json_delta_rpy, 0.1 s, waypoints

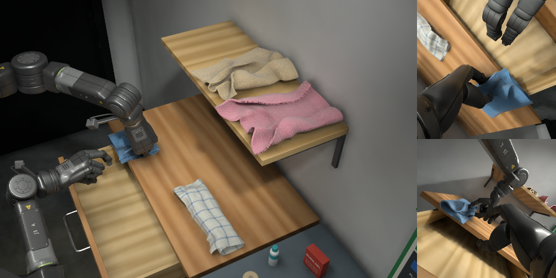R 465 15 841, 65 14 -74, 73 15 67, 50, tips 15 14 124, 24 79 125, 6 79 125, -10 40 67, -22 39 60. L 603 90 829, 19 69 -70, -11 72 68, 13, tips 15 -32 124, 24 -60 127, 7 -61 125, -10 -42 60, -21 -40 56. Base. Camera 348 -911 1771, 32 66 -68, 89 -45 -1

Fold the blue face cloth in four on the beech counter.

{"right": {"position": {"x": 0.9, "y": -0.2, "z": 0.1}, "rotation": {"roll": -0.1, "pitch": 0.3, "yaw": 0.2}, "thumb": {"thumb_x": 0.1, "thumb_y": 0.4, "thumb_z": 0.1}, "index": {"index_x": 0.0, "index_y": -0.3, "index_z": 0.0}, "middle": {"middle_x": 0.0, "middle_y": 0.0, "middle_z": -0.5}, "ring": {"ring_x": 0.0, "ring_y": -0.3, "ring_z": -0.1}, "little": {"little_x": 0.4, "little_y": 0.0, "little_z": -0.3}}, "left": {"position": {"x": 0.6, "y": 0.5, "z": 0.4}, "rotation": {"roll": -0.6, "pitch": 0.1, "yaw": 0.0}, "grip": 0.29, "thumb": {"thumb_x": 0.0, "thumb_y": 6.0, "thumb_z": 0.0}, "index": {"index_x": -1.0, "index_y": -10.0, "index_z": -2.3}, "middle": {"middle_x": 0.0, "middle_y": -8.0, "middle_z": 0.0}, "ring": {"ring_x": -0.1, "ring_y": 0.9, "ring_z": 1.3}, "little": {"little_x": 0.0, "little_y": 0.0, "little_z": 2.0}}, "base": {"forward": -0.1, "left": 0.1, "turn_left": 0.0}}
